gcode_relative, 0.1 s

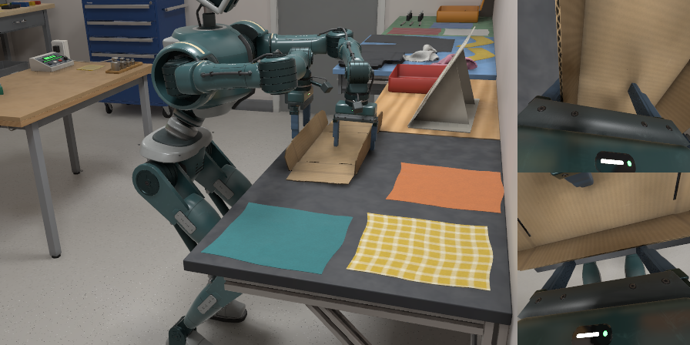R 311 -4 835, 0 0 -100, 3 -100 0, 110. L 470 2 800, -2 0 -100, -100 -2 2, 95. Base. Camera 809 -1572 1358, -35 86 -37, 93 36 -4

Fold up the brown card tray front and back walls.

T1 G91 G1 X-2.3 Y0.3 Z-0.9
T2 G91 G1 X9.1 Y0.5 Z2.4 A-0.2 B1.0 C0.1 S83.0
